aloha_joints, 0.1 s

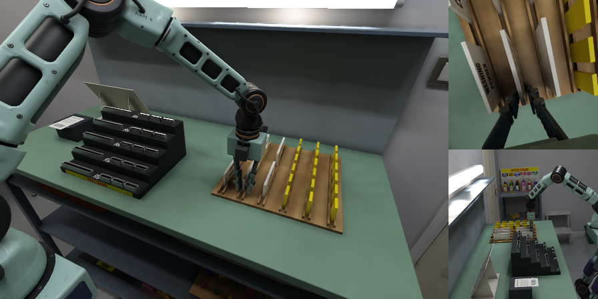R joints 2 47 -37 94 35 51 -52, 510 -245 36, 1 0 -100, 0 -100 0, 22. Torso joints 373. Base. Camera -7 -391 505, 78 32 -53, 39 -92 1
[0.028, 0.817, -0.641, 1.633, 0.602, 0.887, -0.902, 0.16, 0.373, 0.000, 0.000, 0.000]

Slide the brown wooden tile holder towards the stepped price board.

[0.000, 0.768, -0.644, 1.730, 0.596, 0.849, -0.910, 0.09, 0.373, 0.000, 0.000, 0.000]
